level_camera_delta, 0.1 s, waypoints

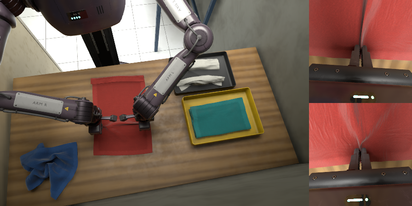R -227 996 226, 0 100 -1, 9 -1 -100, 4. L -17 996 246, 0 100 0, -9 0 100, 4. Base. Camera 1012, 3 94 33, 100 -3 0

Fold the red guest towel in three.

R499500500501498500496 L500500500499499501496 B500501500
